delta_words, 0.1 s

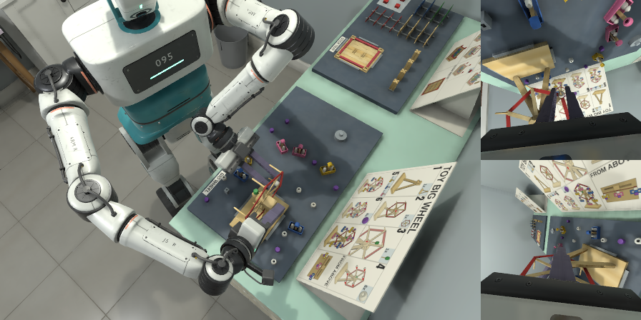R 59 785 262, 54 50 68, -31 87 -39, 0. L 53 830 360, 70 56 -43, 61 -17 77, 23. Base. Camera 972, -4 89 46, 100 5 0

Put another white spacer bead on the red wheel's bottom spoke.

R open 1 L right 0 open 7 B500500500
